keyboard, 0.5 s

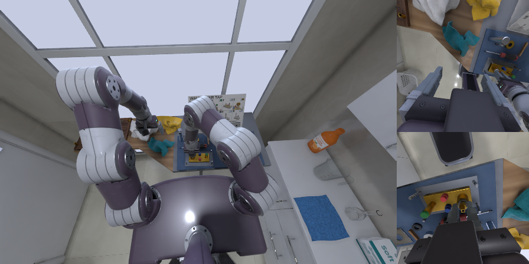R -39 817 346, 0 100 1, -100 0 0, 21. L -256 631 397, 0 100 0, 100 0 8, 94. Base. Camera 920, 0 84 54, 100 0 0

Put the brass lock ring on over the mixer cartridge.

R> d3 r22 w17 e3
